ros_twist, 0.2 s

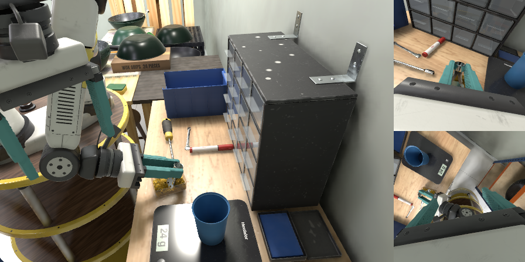R 564 -94 1134, 0 0 -100, 0 -100 0, 110. L 538 119 909, 46 78 -43, 86 -51 0, 26. Camera 906 -183 1367, -56 59 -59, 75 66 -5

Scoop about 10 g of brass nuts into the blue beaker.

right_twist: {linear: {x: 0.000, y: 0.000, z: 0.000}, angular: {x: 0.00, y: 0.00, z: 0.00}}
right_gripper: {position: 0.110}
left_twist: {linear: {x: -0.002, y: -0.003, z: -0.014}, angular: {x: -0.26, y: 0.14, z: 0.00}}
left_gripper: {position: 0.000}
